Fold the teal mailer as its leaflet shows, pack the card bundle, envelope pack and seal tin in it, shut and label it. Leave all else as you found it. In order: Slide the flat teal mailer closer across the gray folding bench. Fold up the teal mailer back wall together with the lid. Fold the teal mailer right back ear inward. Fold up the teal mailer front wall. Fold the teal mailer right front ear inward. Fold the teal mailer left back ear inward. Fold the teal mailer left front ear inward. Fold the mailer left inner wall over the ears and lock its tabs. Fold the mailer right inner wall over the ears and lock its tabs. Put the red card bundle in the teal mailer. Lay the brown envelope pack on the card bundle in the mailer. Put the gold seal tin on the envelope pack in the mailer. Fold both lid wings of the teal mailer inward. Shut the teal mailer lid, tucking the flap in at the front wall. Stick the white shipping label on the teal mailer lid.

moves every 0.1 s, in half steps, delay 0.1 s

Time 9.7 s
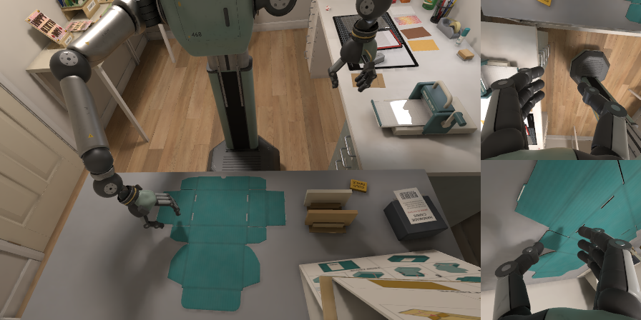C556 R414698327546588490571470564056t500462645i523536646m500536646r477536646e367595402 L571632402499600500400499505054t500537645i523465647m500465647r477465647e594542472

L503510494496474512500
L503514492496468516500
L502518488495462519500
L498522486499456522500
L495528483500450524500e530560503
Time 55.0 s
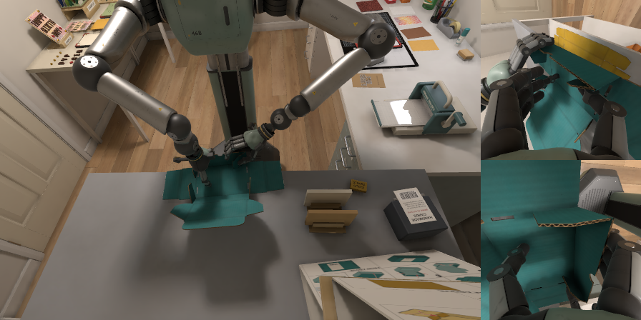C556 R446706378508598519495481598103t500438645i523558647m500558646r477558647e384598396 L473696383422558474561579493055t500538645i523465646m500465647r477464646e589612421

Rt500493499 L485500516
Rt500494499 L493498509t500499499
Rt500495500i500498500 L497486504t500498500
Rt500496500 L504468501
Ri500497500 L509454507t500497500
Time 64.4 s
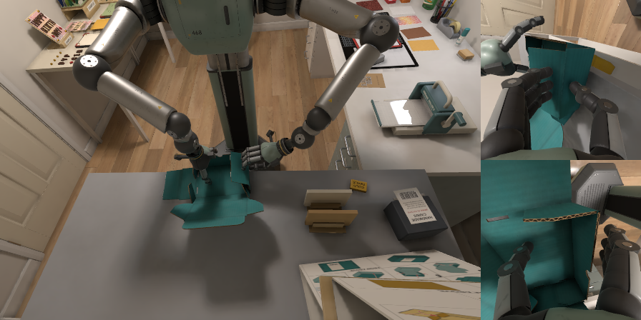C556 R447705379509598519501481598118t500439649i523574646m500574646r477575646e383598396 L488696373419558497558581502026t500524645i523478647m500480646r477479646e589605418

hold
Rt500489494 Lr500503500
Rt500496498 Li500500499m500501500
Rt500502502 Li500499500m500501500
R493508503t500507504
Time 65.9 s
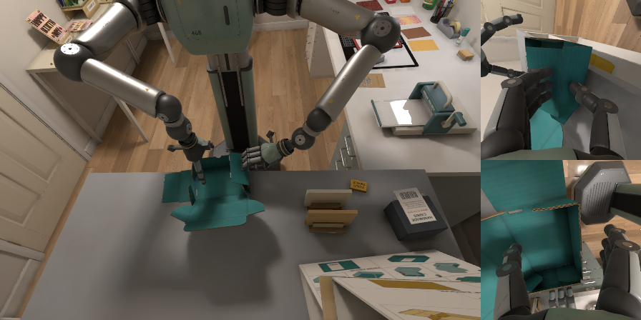C556 R445690377511599509507490599126t500424645i523574646m500574646r477575646e375588398 L488696372419558496558581502028t500524645i523478647m500478646r477478647e589605418

R487470478509572483500
R485484481515580480500
R485486481519580479500
R484488483525578480500
R484488487530574478500 Lr500505499
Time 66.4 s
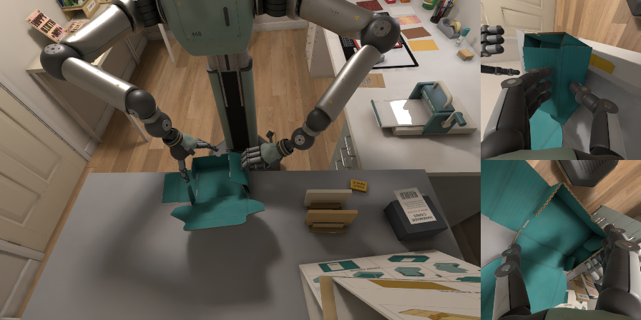C556 R442682371530595505565476572126t500423644i523574646m500574646r477575646e360592406 L488697372419558497558581502028t500524645i523478647m500478647r477477647e589604418

R483488491538572478500
R483490493542570476500
R485492494544568474500
R484492496544568474500e464530535 Lr500506498
R483494495544564474500e466532537
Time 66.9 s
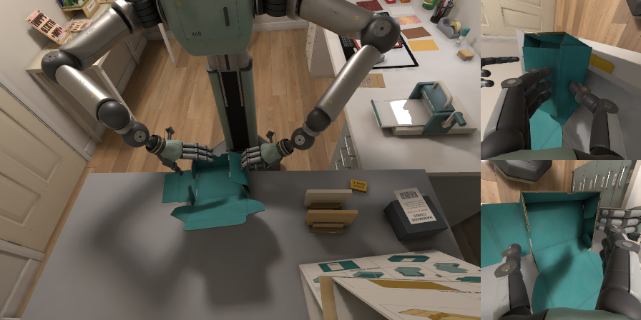C556 R439679368554584509584446502126t500423644i523575646m500574646r477575646e349602415 L488697372419558497558581502028t500524645i523478647m500478647r477477647e589604418

R483500493547558473500
R483516489549544469500
R483530481548530463500
R484546475549516457500
R484554473550506453500e574542451 Lr500504500
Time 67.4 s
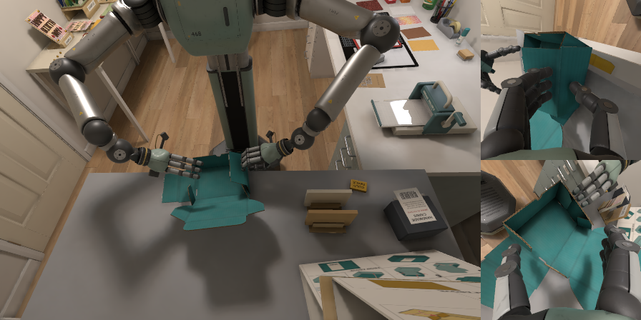C556 R435681365579561511554441440126t500423644i523575646m500574646r477575646e344613422 L488697372419558497558581502028t500524645i523478647m500478647r477479646e589604418

R486554474545504454500e593538437
R488544476538504461500e599542447
R490536484531502470500e590546465
R491520491519502479500e572542481
R494510499e546530491
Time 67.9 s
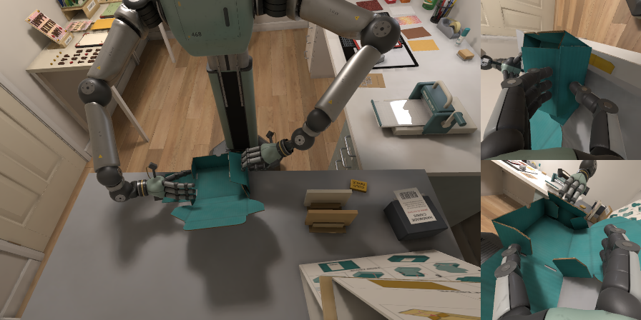C556 R432694358595520524531454417126t500423644i523575646m500575646r477575646e366625410 L488697372419558497558581502028t500524645i523478647m500478647r477478647e589604418

R498502502503500496500e519512497
Re508504499 Lr500504499
hold
hold
R499504506 Lr500503499
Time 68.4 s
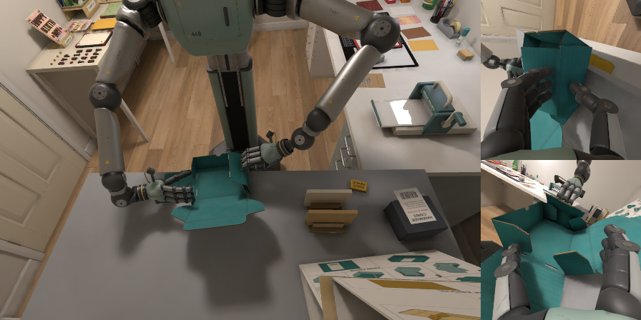C556 R431695357596514525528457415126t500423644i523575646m500575646r477575646e371628409 L488697372419558497558581502028t500524645i523478647m500478647r477479647e589604418

R496510512500498500500
R495514519500496500500
R496516526500494500500
R495510532 Lr500503500
R497502534
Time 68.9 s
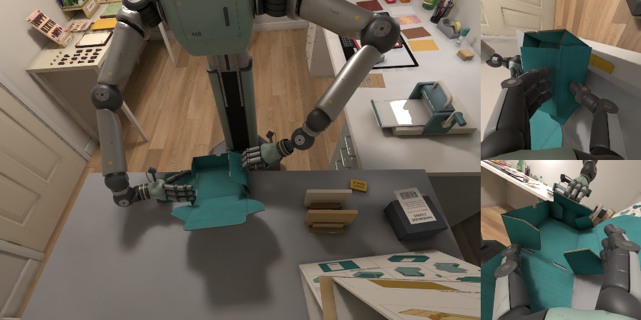C556 R430699362595514528531457415126t500423644i523575646m500575646r477576646e372630409 L488697372419558497558581502028t500524645i523478647m500478647r477478646e589604418

R496498538r500498501
R496500540r500496502
R498502538500504500500
R505502533500510500500r500494503
R512502526500518500500
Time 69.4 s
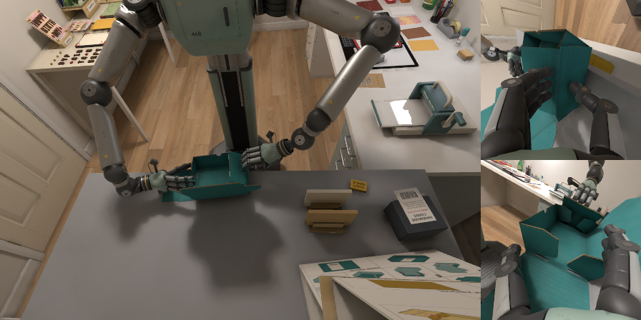C556 R430699371596514525529456415126t500423644i523575646m500575646r477578645e360629415 L488697372419558497558581502028t500524645i523478647m500478647r477478647e589604418

R517502519500526500500r500494503
R520500513504534499500r500493503
R521498509506540499500r500492503
R526496502510542500500
R529492498514542498500t500505502r500493502
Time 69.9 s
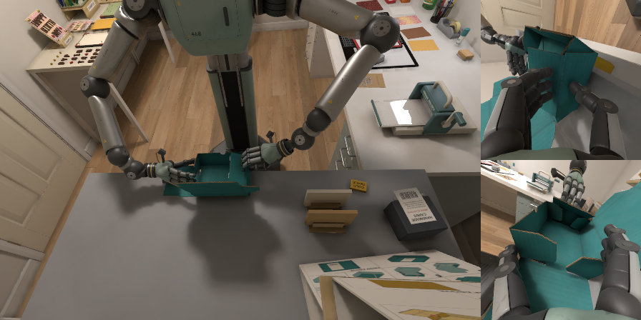C556 R434699374599514498504457410126t500419642i523575646m500575646r477576646e346638437 L488697372419559497559581502028t500524645i523478646m500478647r477480646e589604418

R529490496515542496500t500509504 Lr500499500
R529490494515538494500t500514507 Lr500498500
R530488492515532492500t500520510 Lr500497500
R524490491511526492500t500524512r500493503
R518492491507520491500t500519510i500499500m500499500r500497501 Lt500499501
